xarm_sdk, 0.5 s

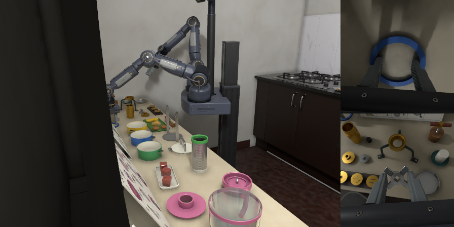R 431 -242 257, 53 37 -76, 57 -82 0, 33. L 633 238 15, 1 0 -100, -89 -46 -1, 47. Base. Camera 209 1755 572, 3 -95 -31, -100 -2 -3
right.set_servo_cartesian([430.8, -242.2, 257.2, -179.9, -40.3, 34.9])
right.set_gripper_position(253)
left.set_servo_cartesian([632.9, 238.0, 15.3, -179.7, -0.1, -62.6])
left.set_gripper_position(365)
base.move(0.0, 0.0, 0.0)

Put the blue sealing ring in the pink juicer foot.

right.set_servo_cartesian([430.9, -242.3, 257.3, -179.9, -40.3, 34.9])
right.set_gripper_position(201)
left.set_servo_cartesian([631.6, 237.5, 22.5, -179.7, -0.1, -62.6])
left.set_gripper_position(438)
